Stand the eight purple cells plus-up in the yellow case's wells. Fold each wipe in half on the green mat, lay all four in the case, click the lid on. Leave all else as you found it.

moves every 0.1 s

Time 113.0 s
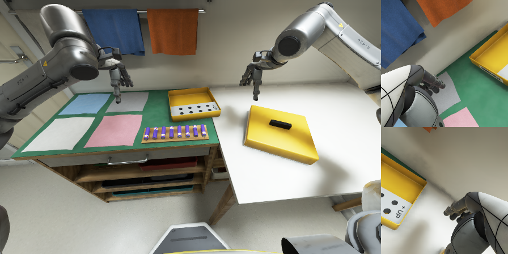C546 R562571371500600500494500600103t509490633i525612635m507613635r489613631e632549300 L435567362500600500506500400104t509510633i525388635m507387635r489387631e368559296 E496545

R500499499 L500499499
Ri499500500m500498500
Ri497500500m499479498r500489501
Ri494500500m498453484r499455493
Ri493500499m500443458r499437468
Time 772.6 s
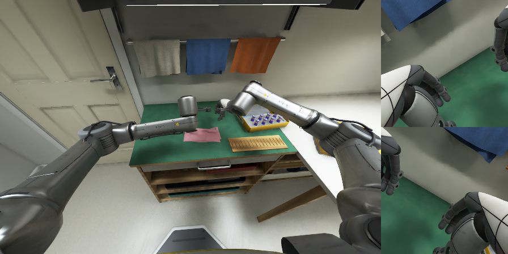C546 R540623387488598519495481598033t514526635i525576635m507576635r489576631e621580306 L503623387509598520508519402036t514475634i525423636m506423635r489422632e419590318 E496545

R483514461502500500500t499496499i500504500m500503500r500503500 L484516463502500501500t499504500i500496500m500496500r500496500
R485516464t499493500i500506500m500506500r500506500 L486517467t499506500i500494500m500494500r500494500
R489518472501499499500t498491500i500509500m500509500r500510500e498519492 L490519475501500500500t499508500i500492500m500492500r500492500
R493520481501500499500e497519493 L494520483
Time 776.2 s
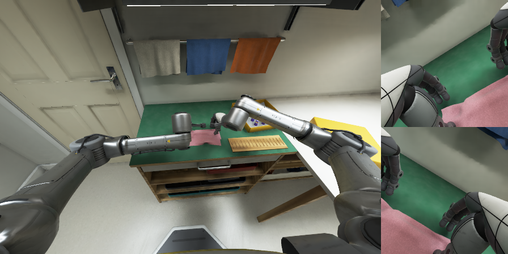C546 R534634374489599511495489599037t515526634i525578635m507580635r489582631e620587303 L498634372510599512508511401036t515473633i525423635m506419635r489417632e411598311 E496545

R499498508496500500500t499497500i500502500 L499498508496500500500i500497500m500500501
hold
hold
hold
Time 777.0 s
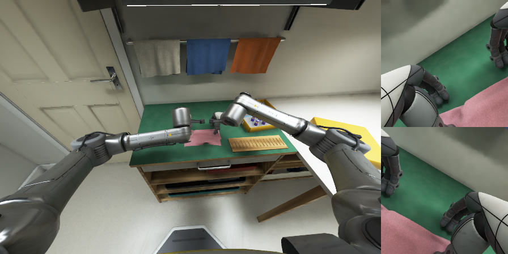C546 R534637377489599504497495600045t514520634i525582635m507582635r489582631e618587306 L498637375510599505506504400045t514479634i525418635m506418636r489417632e412597312 E496545

R499505499 L499505498
R499503498 L499503498
R499502498 L499502499
R500502499t500501500i500499500m500499500r500499500 L499502499t500499500i500501500m500503499r500502500
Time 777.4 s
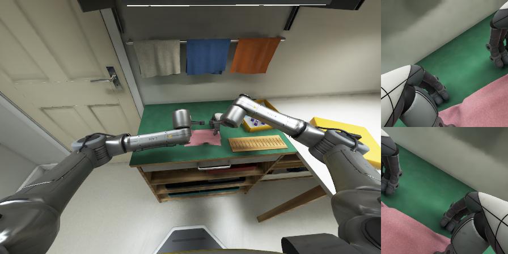C546 R534639377489599505497495600045t514520634i525582635m507582635r489582631e617588306 L498639375510599505506505400045t514479634i525418635m506418636r489417632e412598312 E496545

R500501498t500503500r500496500 L499501498t500498500m500502499r500505500
R500500497t501511499i500495500m500497500r500495500 L499500497t501490499i500505500m500503499r500506500
R499500496501500499500t500502500i500498500r500498500 L499500497501500500500t500498500i500502500m500502500r500502500
R499500496t500502500i500496500m500495500r500497500 L499500496t500497500i500504500m500504500r500502500
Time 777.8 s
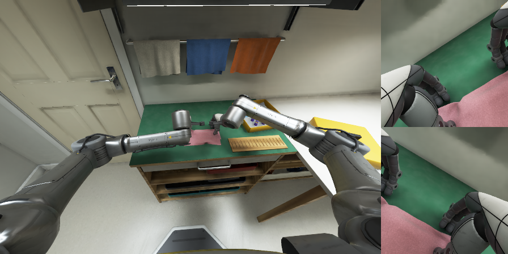C546 R534639376490599505497495600036t515526633i525578635m507579635r489578631e618588305 L498639374510599506506505400036t515474634i525422635m506422635r489422632e412599311 E496545

R500500496501500500500i500499500m500499500r500496500 L499500496501500500500i500504501m500504501r500502500
R500500496501500500500t500509498i500495499m500498499 L499500496t500496500i500503500m500501500r500504500
R500500496501500500500t500499501i500499500m500498500r500499500 L500500496501500500500t500502501i500501500m500501500r500502500
R500500496501500500500t500500501i500497500m500496500r500497500 L499500496t500500501i500503500m500503500r500504500
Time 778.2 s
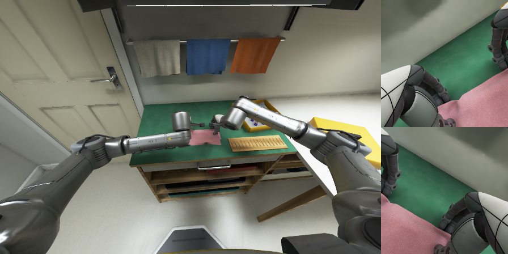C546 R535639375489599506497493600028t515531633i525575635m507575635r489574631e618588305 L498639373510599507506507400030t515471634i525425635m506424635r489426632e412599311 E496545

R500499496501500500500t500499502i500498501r500496500 L499500496501500500500t500498501i500505500m500505500
R500500496501500500500t500501501i500497500m500496500r500495500 L499500496501500500500i500505500m500505500r500505500
R500500496t500501501i500496501m500496501 L499500496501500500500t500498500i500505500m500505500
R500500496501500500500t500502500i500495500m500496500r500496500 L499501496501500500500t501490497i500507498m500503499r500505500
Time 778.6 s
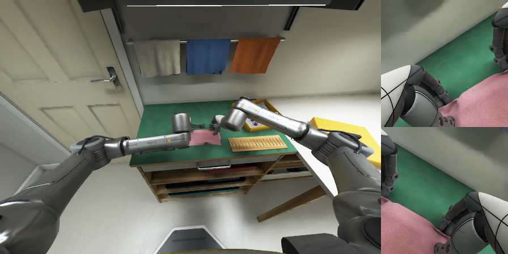C546 R535639374489599507497492600020t516534634i525571636m507570635r489569631e619588304 L498639372510599508506508400018t516466634i525432635m506431635r489431632e411600310 E496545

R500501496i500495500m500495500 L500501496501500500500t502478493i499513496m500506498r500505500
R500501496501500500500t500504499i500496499m500498499r500496500 L500500497t503470487i498517493m500509496
R499501496t501515495i499490497m500495498r500496500 L500499497501500500500t502478490i498513495r500503500
R499501496501500500500t503526489i498484494m500492497 L499500496t501481491m500505498r500503500
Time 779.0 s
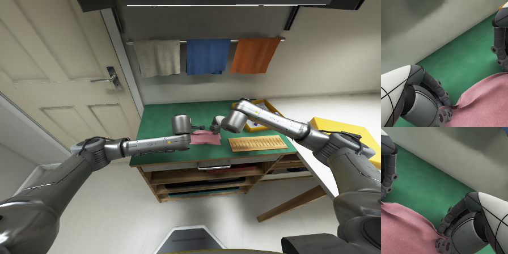C546 R535639372489599508497491600002t518545631i524562634m507565634r489564631e620588303 L498639371510599509506509401000t518453630i524439633m506438632r489436632e411601310 E496545

R499500497t502526488i498485494m500492497 L499500496501500500500t501481491i498513495m500504499
R500499497501500499500t501519491m499494498r500498500 L499500496t501481491i498514495m500505499r500502500
R500499496t501519491i498487495 L499500496501500500500t501480491i498515495m500506499r500502500
R500499496501500500500t501519491i498486495m500496499r500498500 L499500496501500500500t502480490i498516494r500502500
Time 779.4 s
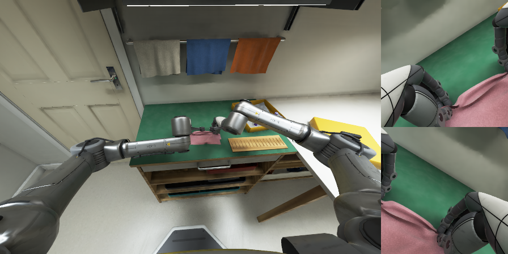C546 R535640371490599509497490599000t519549630i524562634m506560632r489562631e620589302 L498639370510599511506510401000t518452631i524438634m507438634r489439632e410601309 E496545

R499499497t501519491i498484494m500495499r500498500 Lt502479490i498517494m499507498r500502500
Rt501520491r500498500 L500500498t502478489r500502500
Rt502521490i498483494m500495498r500498500 Lt502478489i498517493
Rt502521490m500494498r500498500 Lt502477489i498518493m500507497r500502500
Rt502522489i498482493r500498500 Lt502477489
Rt502522489i498482493m500493498r500498500 Lt502477489
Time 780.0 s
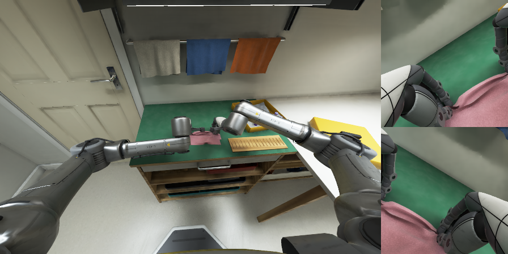C546 R535639371489599510497490599000t519549631i524562635m506559634r489558631e620589302 L498639370510599511506510401000t518452631i525439635m506439634r489443632e410602309 E496545

Rt502523488i498481492m500493497 Lt502476488i497519492m500508497r500501500
Rt502523488r500498500 Lt502476488i496519492
R499499499t502524488 L499499499t502477488r500501500
R499497499t502523488 L500497499t502476488m500509496r500501500
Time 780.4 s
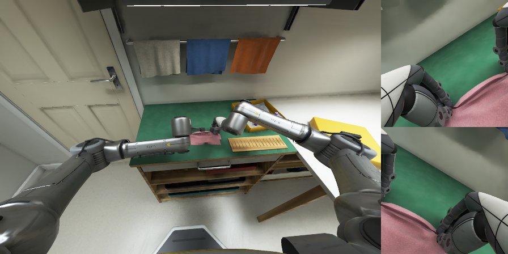C546 R535639371489599510497490599000t519549631i525562635m506559634r489556631e620589302 L498639370510599511506510401000t519451631i524439635m506440634r489444632e410602309 E496545

R500496499t502523488 L500496499t502476488i497519492
R500495499t502523488i497481492 L499496499t502476488e499496502
R499493499t502523488 L499493499t502476488i497521491r500501500e498494503
R499490499t502523488 L499491499t502476487
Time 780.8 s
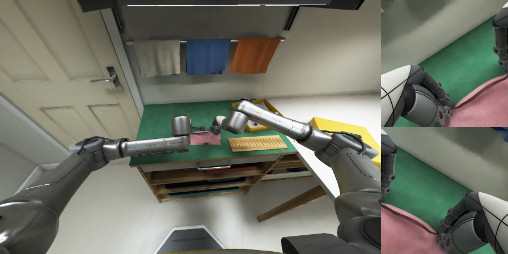C546 R535637371489599510497490599000t519549631i524562635m506559634r489556631e621588302 L498637369510599511506510401000t519451631i524438636m507440634r489444632e410600310 E496545

R499489499t502524488m499493497 L499489499t502476487
R500487499t502524488 L499488499t502476488
R500483500t502524488 L500484500t502476488
R500479501t502524488i497480492m500493497 L500480500t502476488
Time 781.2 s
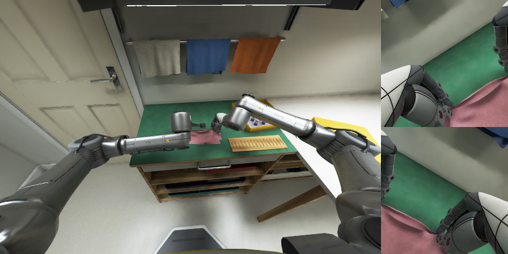C546 R535631371489599510497490599000t519550632i524562635m505558634r489556631e621585303 L498632370510599511506510401000t519450632i523438636m507440634r489445632e410598311 E496545

R500476502t502524488r500499500e499491505 L500476501t502476487m499509496r500501500
R500476501t502524487e500492504 L500475502t502476487i498523490
R500476501t503525487i499479491m500493497 L500474502t502476487
R500475502t503525487 L500475501t502476487e501485508
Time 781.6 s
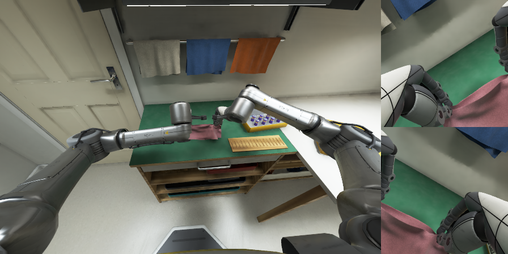C546 R535622372489599510497490599000t519549632i524561636m505558634r489555631e622581305 L498622370510599511506510401000t519450631i523438636m506442634r489446632e411594314 E496545

R501476504t503525487 L501475503t502476487
R502476506t503525487m500492496r500499500 L502476505t502476487
R503477507t503525487 L503476506t502476487
R503477507500499500500t503525487 L503477507500499500500t502476487
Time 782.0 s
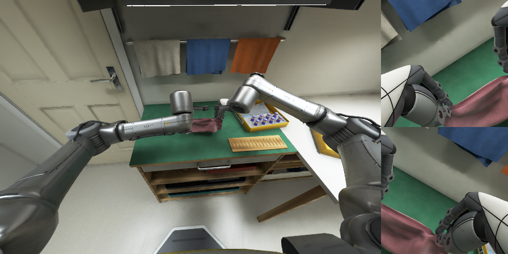C546 R537612375489599510497490599000t519550632i526561636m505557634r489554631e622575307 L499612373510599511506510401000t519450631i523437636m506442634r489446632e412588317 E496545

R502481506t503525487 L503481506t502476488
R502485505t503525487 L502486504t502476488
R501491502t503525487 L500491501t502476488
Rt503525487 Lt502476488
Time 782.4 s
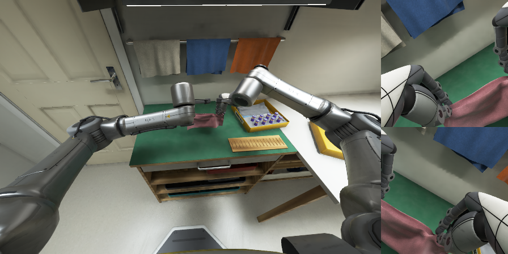C546 R538607377489599510496490599000t519550632i526561636m505557634r489554631e622572308 L500607375510599511507510401000t519449632i523437637m506442634r489446632e414584319 E496545

Rt503525487 L499499498t502476487
Rt503525487 Lt502476487
Rt503525487 Lt502476487
Rt503525487 Lt502476488
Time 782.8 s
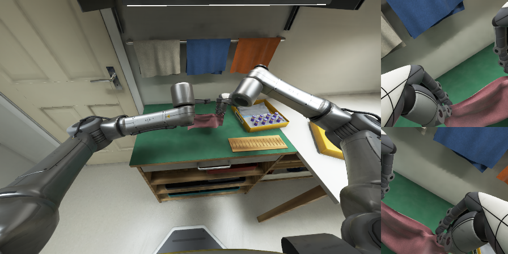C546 R538607377489599510496490599000t519550632i526561636m505557634r489554631e622572308 L500607375510599511507510401000t519449632i523437637m506442634r489446632e414584319 E496545

Rt503525487 L499500499t502476487
R499500499t503525487 Lt502477488
Rt503525487 Lt502477487
Rt503525487 Lt502477487
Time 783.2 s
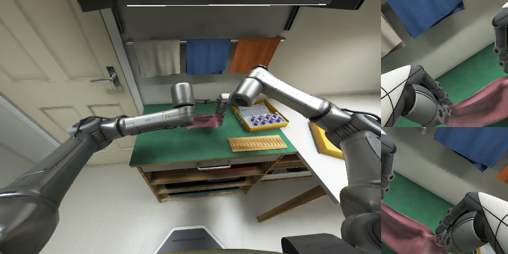C546 R538608377489599510496490599000t519550632i526561636m505557634r489554631e622572308 L500608375510599511507510401000t519449631i523437637m506442634r489446632e414584319 E496545

Rt503525487 Lt502477487
Rt503525487 Lt502477488
Rt503525487 Lt502476488m500508497
Rt503525487 Lt502476488
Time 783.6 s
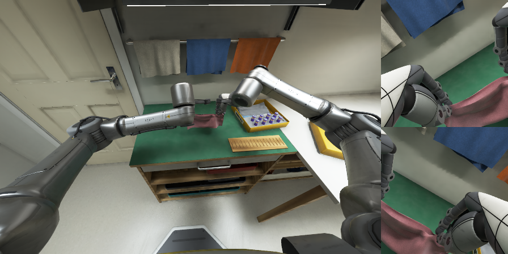C546 R538608377489599510496490599000t519550632i526561636m505557634r489554631e622572308 L500608375510599511507510401000t519449632i523437637m506442634r489446632e414584319 E496545

Rt503525487 Lt502476488
Rt503525487 Lt502476487i498524490r500501500
Rt503525487 Lt502476487
Rt503525487 L499499499t502476487
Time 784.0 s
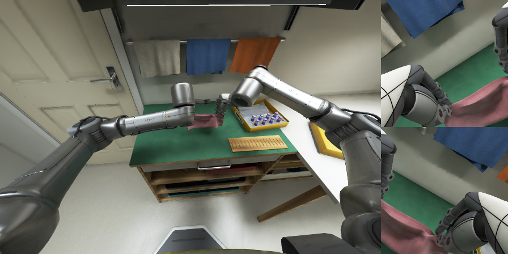C546 R538608377489599510496490599000t519550632i526561636m505557634r489554631e622572308 L500608375510599511507510401000t519449632i522437637m506442635r489447632e415584319 E496545

Rt503525487 Lt502476487
Rt503525487 Lt503475487i499525490m499508496
Rt503525487 Lt503475487
Rt503525487 Lt503475487m500509496r500501500
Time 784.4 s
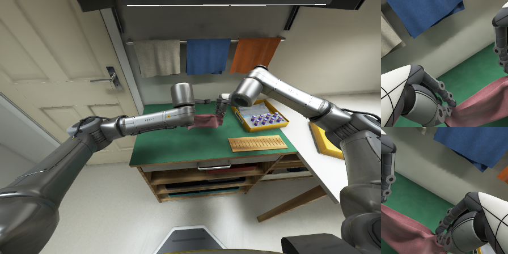C546 R538608377489599510496490599000t519550632i526561636m505557634r489554631e622572307 L500608375510599511507510401000t519449632i532442636m506442635r489447632e414584319 E496545

Rt503525487 Lt503475487i490519491
Rt503525487 Lt502475487
Rt503525487 Lt502475486m499510495
Rt503525487 Lt503475486i493522490
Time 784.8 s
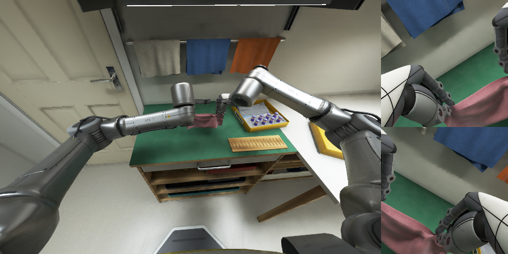C546 R538608377489599510496490599000t519550632i526561636m505557634r489554631e622572308 L500608375510599511507510401000t519448632i527439637m506442635r489448632e415584319 E496545

Rt503525487 Lt503475487
Rt503525487 Lt503475486
Rt503525487 Lt503475486i496525489
Rt503525487 Lt503475487
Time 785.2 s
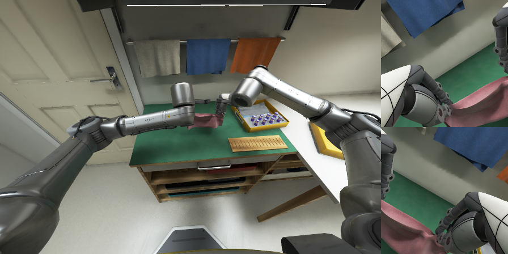C546 R538608377489599510496490599000t519550632i526561636m505557634r489554631e622572307 L500608375510599511507510401000t519448632i527438637m505443635r489448632e414584319 E496545

Rt503525487 Lt502475487
Rt503525487 Lt502476487
Rt503525487 Lt502476486i491522490
Rt503525487 Lt502476487r500501500
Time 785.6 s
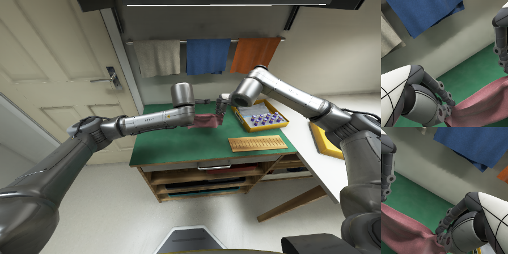C546 R538608377489599510496490599000t519550632i526561636m505557634r489554631e622572308 L500608375510599511507510401000t519448632i528439637m505443635r489448632e414584319 E496545

Rt503525487 Lt502476486
Rt503525487 Lt502476487
Rt503525487 Lt502476487
Rt503525487 Lt502476487
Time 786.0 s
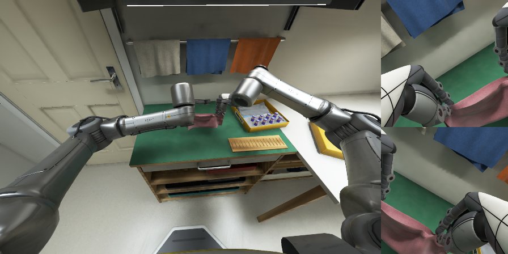C546 R538608377489599510496490599000t519550632i526561636m505557634r489554631e622572307 L500608375510599511507510401000t519448632i526438637m505443635r489449632e414584319 E496545

Rt503525487 Lt502476487
Rt503525487 Lt502476487
Rt503525487 Lt502476487
Rt503525487 Lt502476487
Rt503525487 Lt502476487
Rt503525487 Lt502476487
R499498500t503525487 L500499500t502476487
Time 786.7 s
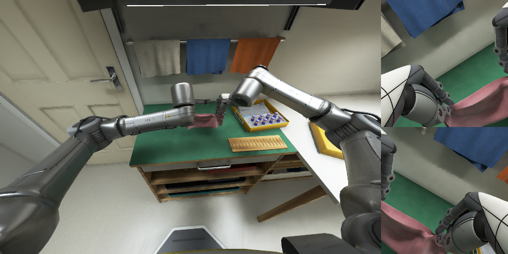C546 R538608377489599510497490599000t519550632i526561636m505557634r489554631e622572308 L500608375510599511507510401000t519448632i526438637m505443635r489449632e414584319 E496545

R501496504t503525487 L502497504t502476487
R504495510t503525487 L505495509t502476487
R508492516t503525487 L508492516t502476487e511491506
R511490520501499500500t503525487 L510490520t502476487e514488508
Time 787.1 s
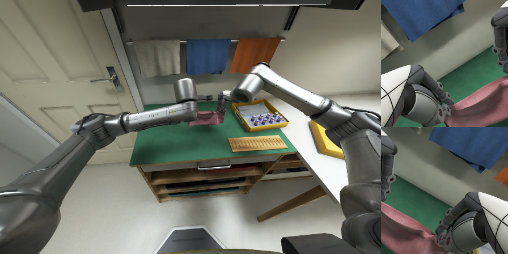C546 R540606382489599510496490599000t519550632i526561636m505557634r489554631e622571308 L503606380509599510507510401000t519448632i526438637m505443635r489449632e417582320 E496545

R512489523t503525487 L511488523501499499500t502476487e516487508
R512489525t503525487 L512489524t502476487
R512488525t503525487 L512488525t502476487
R512488524t503525487 L512488524501500500500t502476487
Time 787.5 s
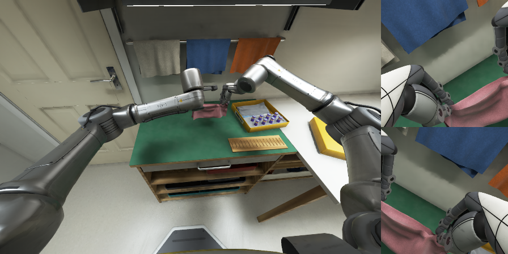C546 R546601393489599510496490599000t519550632i526561636m505557634r489554631e621568309 L508602390510599511508510401000t519448632i526438637m505443635r489449632e425577323 E496545

R512489523t503525487 L511488523t502476487
R511490522t503525487 L511489521t502476487
R509491517t503525487e493501506 L508491517t502476487
R506493511t503525487 L506493511t502476487i494525489
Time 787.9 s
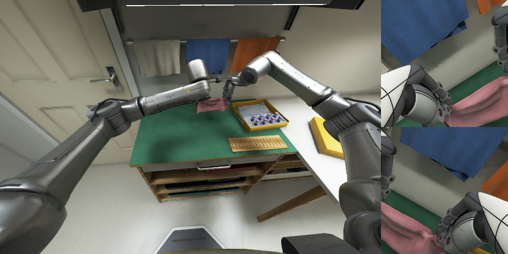C546 R550598401489599510495490599000t519550632i526561636m505557634r489554631e619566311 L513598399509599511508510401000t519448632i526438637m505443635r489449632e432572325 E496545

R502497505t503525487 L502495505t502476487
Rt503525487 Lt502476487
Rt503525487 Lt502476487i492523490
Rt503525487 Lt502476487
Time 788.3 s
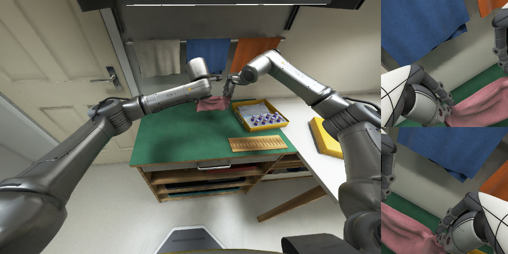C546 R550597402489599510496489599000t519550632i526561636m505557634r489554631e619566312 L513597400510599511508510401000t519448632i528439637m505443635r489449632e434571326 E496545

Rt503525487 Lt502476487
Rt503525487 Lt502476487
Rt503525487 Lt502476487 B500495501
Rt503525487 Lt502476487 B499487503
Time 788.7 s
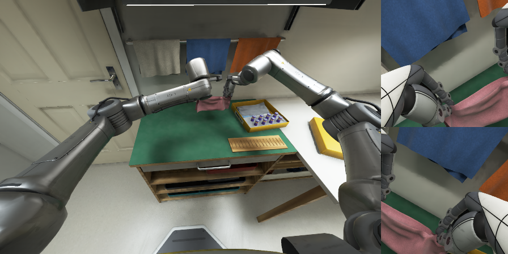C546 R551597402489599510496489599000t519550632i526561636m505557634r489554631e619567311 L514597400510599511508511401000t519448632i527438637m505443635r489449632e434571326 E496545

Rt503525487 Lt502476487 B498477504
Rt503525487 Lt502476487 B498468506
Rt503525487 Lt502476487 B498459507
Rt503525487 Lt502476487 B497452509
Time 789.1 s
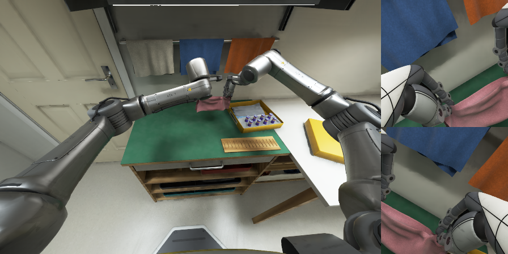C546 R551597402489599510496489599000t519550632i526561636m505558634r489554631e617566311 L514597400510599511508511401000t519448632i527438637m505443635r489449632e432571326 E496545

R501499499500499500500t503525487 Lt502476487 B497446510
Rt503525487 Lt502476487 B496440511
Rt503525487 Lt502476487 B496436512
Rt503525487 Lt502476487 B496433512
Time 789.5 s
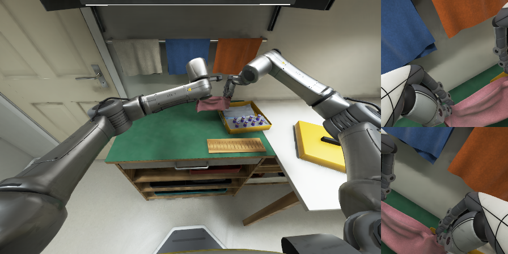C546 R551597402489599510495489599000t519550632i526561636m505557634r489554631e616566311 L514597400510599511508511401000t519448632i527438637m505443635r489449632e431571326 E496545

Rt503525486 Lt502476487 B496432512
Rt503525487 Lt502476487 B496431513
Rt503525487 Lt502476487 B496431513
Rt503525487 Lt502476487 B497434512
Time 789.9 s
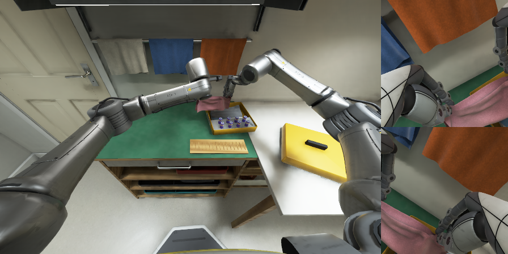C546 R551597402489599510495489599000t519550632i526561636m505557634r489554631e616566311 L513597400510599511508511401000t519448632i527438637m505443635r489449632e431571326 E496545

Rt503525486 Lt502476487 B497439511
Rt503525486 Lt502476487 B497444510
Rt503525487 Lt502476487 B497449509
Rt503525487 Lt502476487 B497456508
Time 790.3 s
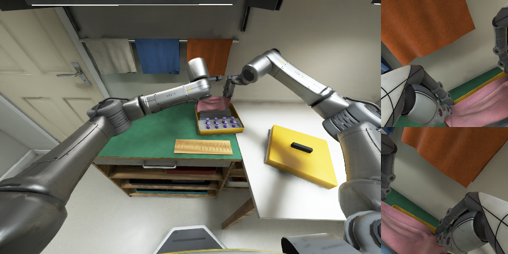C546 R550597402489599510495489599000t519550632i526561636m505557634r489554631e616566311 L513597400510599511508511401000t519448632i527438637m505443635r489449632e431571326 E496545

Rt503525487 Lt502476487 B497464507
Rt503525487 Lt502476487 B498473505
Rt503525486 Lt502476487 B499482503
Rt503525486 Lt502476487 B500492502
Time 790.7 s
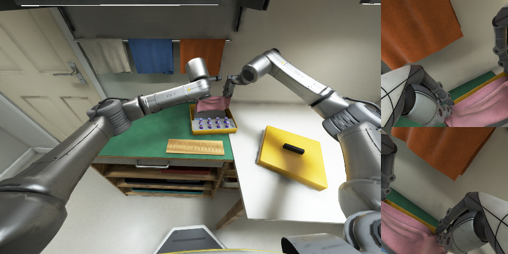C546 R550597402489599510495489599000t519550632i526561636m505558634r489554631e617566312 L513597400510599511508511401000t519448632i527438637m505443635r489449632e432571326 E496545

Rt503525487 Lt502476487
Rt503525487 Lt502476487
Rt503525487 Lt502476487
Rt503525487 Lt502476487
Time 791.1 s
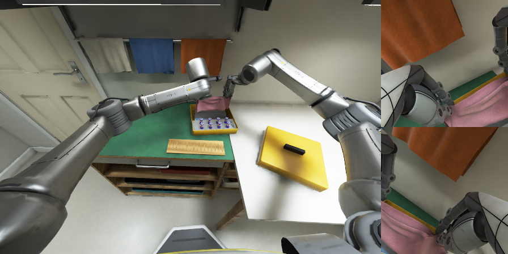C546 R551597402489599510495489599000t519550632i526561636m505558634r489554631e619566311 L513597400510599511508511401000t519448632i527438637m505443635r489449632e434571326 E496545

Rt503525486 Lt502476487
R499499499t503525486 Lt502476487
Rt503525487 Lt502476487
Rt503525487 Lt502476487
